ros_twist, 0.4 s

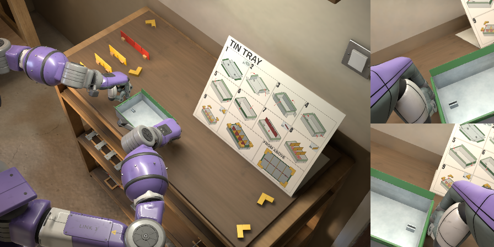R 573 -148 48, 16 25 -96, 99 -8 14, 0, tips 21 44 80, 17 47 124, 6 44 74, -10 40 66. L 578 56 48, 14 -25 -96, -99 -3 -14, 0, tips 21 -44 80, 17 -47 124, 6 -44 74, -10 -40 66. Base. Camera 96 -785 1184, 39 45 -80, 74 -67 -1

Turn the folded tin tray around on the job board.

right_twist: {linear: {x: 0.008, y: -0.026, z: 0.013}, angular: {x: -0.02, y: 0.02, z: 0.00}}
right_gripper: {position: 0.000}
right_thumb: {thumb_x: 0.000, thumb_y: 0.000, thumb_z: 0.000}
right_index: {index_x: 0.000, index_y: 0.000, index_z: 0.000}
right_middle: {middle_x: 0.000, middle_y: 0.000, middle_z: 0.000}
right_ring: {ring_x: 0.000, ring_y: 0.000, ring_z: 0.000}
left_twist: {linear: {x: -0.005, y: 0.026, z: 0.013}, angular: {x: -0.02, y: -0.04, z: -0.02}}
left_gripper: {position: 0.000}
left_thumb: {thumb_x: 0.000, thumb_y: 0.000, thumb_z: 0.000}
left_index: {index_x: 0.000, index_y: 0.000, index_z: 0.000}
left_middle: {middle_x: 0.000, middle_y: 0.000, middle_z: 0.000}
left_ring: {ring_x: 0.000, ring_y: 0.000, ring_z: 0.000}
cmd_vel: {linear: {x: 0.000, y: 0.000}, angular: {z: 0.000}}
